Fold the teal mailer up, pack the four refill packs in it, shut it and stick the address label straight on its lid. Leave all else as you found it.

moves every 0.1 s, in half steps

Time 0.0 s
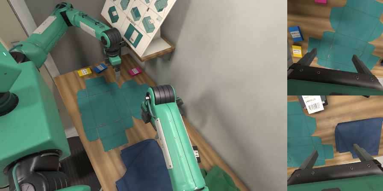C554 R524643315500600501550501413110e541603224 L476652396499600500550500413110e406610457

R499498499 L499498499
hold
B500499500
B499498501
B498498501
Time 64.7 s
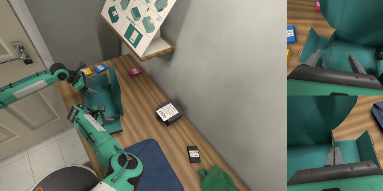C554 R480692343565571528539500408003e500617263 L451680389564573525538499408086e343644316

hold
L499500498
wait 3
L501500497
hold
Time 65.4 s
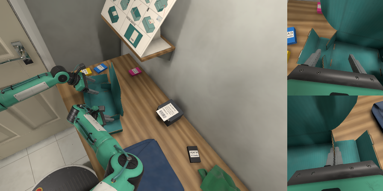C554 R480692343565571528539500408003e500617263 L451681389565571527539500408086e343644315

L501500497
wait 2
R502506499500502500490 L512518507502504499500
L526538516501508497500
L527546518499508498500
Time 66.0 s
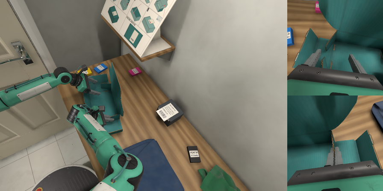C554 R480692343565571528539501408002e500617263 L454686391566570525536500407086e346644318

L520544515500506500497
L520530510
L522514509
L523510507
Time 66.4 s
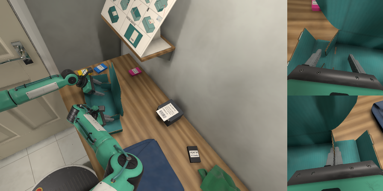C554 R480692343565571528539501408002e499617263 L459692394567570524533500406083e351645322

L525512506
L525514506
L521514503499500498460
L513510500499500498460
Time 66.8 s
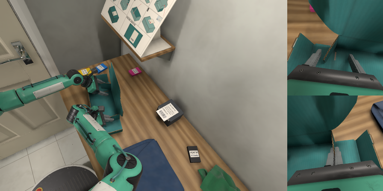C554 R480692343566570528538501408002e499617263 L465695396567571524533500406082e356645324

L503504496499500498460
L501504497499500498460
L501504497501500497460
L501504497501500497460
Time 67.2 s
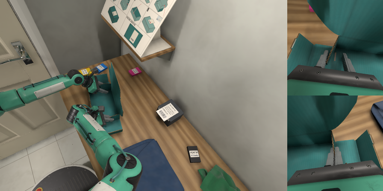C554 R480692343566570528538501408002e499617263 L465695396567571524533500406043e357646324

L501504497499500498460
hold
L501504497499500498465
hold
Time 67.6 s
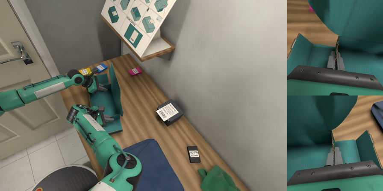C554 R480692343566570528538501408002e499617263 L465695396566571523533500406003e357645324

R504504498498500501538
hold
hold
hold
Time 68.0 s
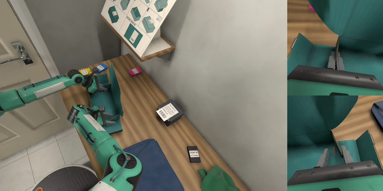C554 R480693343565571527538500408040e499617263 L465695396566571523534499406002e357646324

R496494495501500502516
R478470486500500504500
R461444475500498509508e525488497
R472434465500498522500e556482477
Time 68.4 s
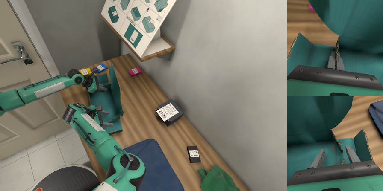C554 R476686341563573528539502408064e502616262 L465695396566571523534499406002e357646324

R494436456500496538497e581482452
R515446448502496546500e596484427
R527462440502494546482e592488411
R535490434503494534500e576494405
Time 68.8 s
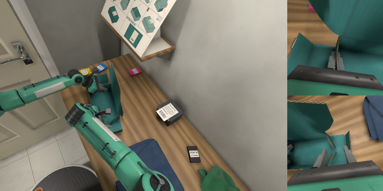C554 R477675330536588531540515410044e521612247 L465695396566571523533499406002e357646324

R537514433505496520500e556500410
R523516456503498510500
hold
R500500500
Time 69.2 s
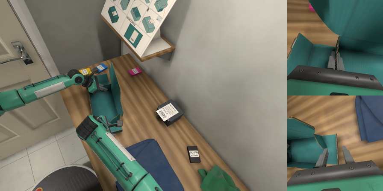C554 R482677321527590534540521411043e529612235 L465695396566571523533499406002e357646325

hold
R502506499501500497500
R503534501504502489500
R504566505505502478500 L501506497
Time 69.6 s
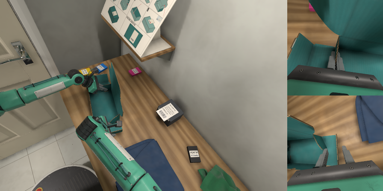C554 R483680321530589534540520411043e528614235 L465695396566571523533499406002e357646325

R503578507502504472500e451532528 L501508497
R501572515498506472526e445528542
R493544537493508481500e440520556
R483518553487510495500e445508560
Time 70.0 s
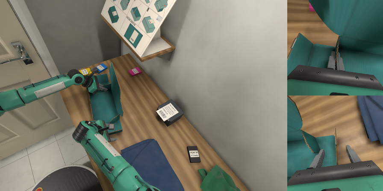C554 R483695326548582531539511409069e516620244 L465695396566571523533499406002e357646325

R484510541486506516500e471498536
R492518515488502530500
R498516501491500527500
R502512499494500514500
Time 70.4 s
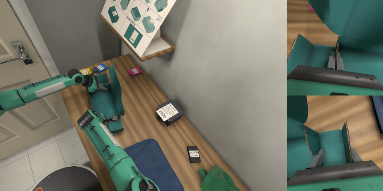C554 R480697331535591522536508407070e513620247 L465695397566571523533499406002e357645325

R502508499496500506497
R502508499499502503509
R500508500504502503500
hold
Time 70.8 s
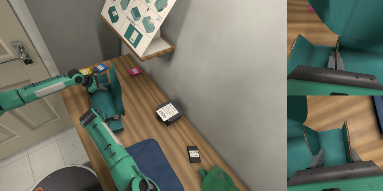C554 R480698331533592519536507407069e512620248 L465695397567571523533499406002e357645325

hold
hold
R496508506504500503497
R495508513504500503508
R494504514
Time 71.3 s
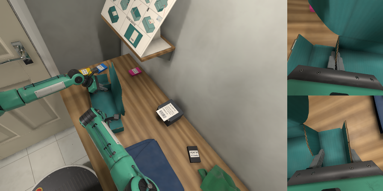C554 R480698332534592518535506407069e512620249 L465695397567571523533499406002e357645325

R495500512504500503504
R495490512501502506500 L501510493
R495478512495502512492
R495468513489504514500
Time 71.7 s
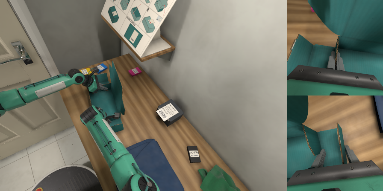C554 R479697332531594514535503406060e511620249 L465695398566571524534500406003e357646325

R492464520493504517510e504482518
R486462531510500522500e520486495
R483456539534494528528e533498466
R480448545547492533500e541504447
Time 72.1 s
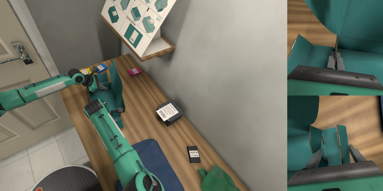C554 R477689337517597519536511408091e515617249 L465694398566571525535500406003e357646325

R482454540546492531500e533510444
R485470534535496521500e516510465
R490494525
hold
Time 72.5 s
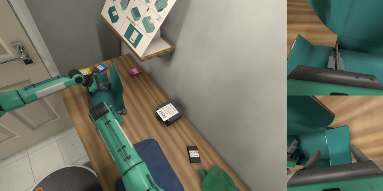C554 R476682340504593536536532412093e520618242 L465694398566571526535501407003e357646324

R491508518511498504506 L502512481497506499500
R492508515
hold
R493508517516500506510
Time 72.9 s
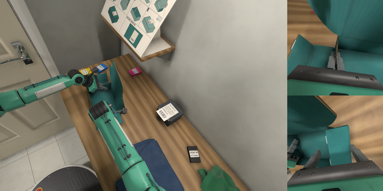C554 R476682341503594535537532412091e520617242 L465694398566570526535501407003e357646324

R487498524532498516507
R485486525547494524500
R486484527556492528500
R484488528558494527500e498536423
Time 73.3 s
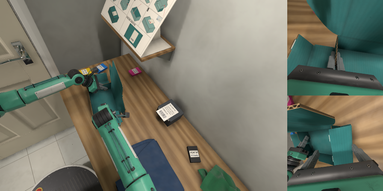C554 R475678342491584554534554423101e523620232 L465694398565571527536502407004e358646324

R484496530555494522500
R483502533551496518493
R482512531544496512500
R484524526533498508483
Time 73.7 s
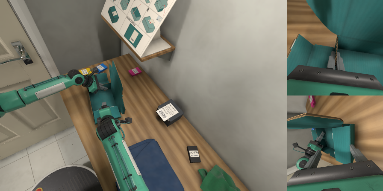C554 R473671345481563575530576443088e523624221 L465694398565571527536502407004e358646324

R490540516520500504500
R496524506508500498481
R503512492491502491500
R500510496483504488500
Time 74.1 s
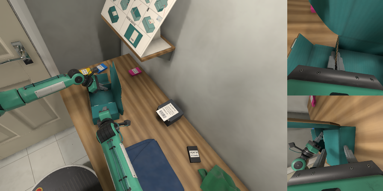C554 R473679346483563576531576444054e519629221 L465694397566571524534500406003e357646325

R499508498488502493500
hold
Re506494504
R501496497
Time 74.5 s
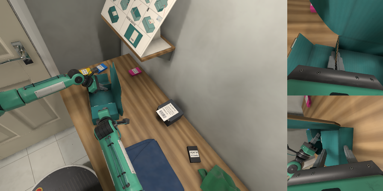C554 R473680346486568572533572439054e519628223 L465694397567571524534500406002e357646325

hold
hold
hold
R501506502480506485495
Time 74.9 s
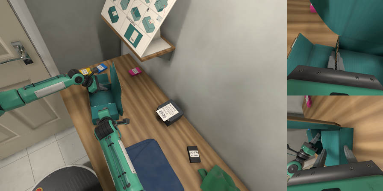C554 R473680346486568572533572439054e519627223 L465694397567571524534500406002e357646325

R501514502460510473491e487480579
R498516505455512466500e479476595
R500518504460512464497e464482591
R503522501470512461500e456490575
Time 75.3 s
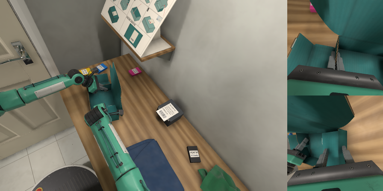C554 R473683346510587549540541418043e514624240 L465694397567571524533500406002e357646325

R504528503482510462496e454496560
R504530500487510464500
R504532500488510466490
R507534496481516469492
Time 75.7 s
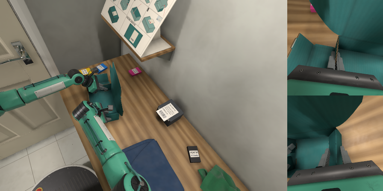C554 R474689346539585535541518411031e504623251 L465694397566571524534500406003e357645325

R507530496473520473490
R507520492477516480486
R508510485488510488490
R507506488501500497490
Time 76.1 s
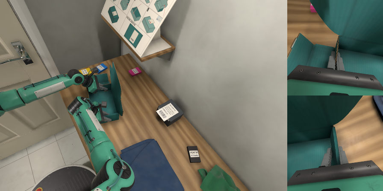C554 R475693345555582517532499405023e493623260 L465694397567571524534500406002e357646325

R507502488508494503477e525500483
R505500488504496503500e518498491
R502500495496502500500
hold
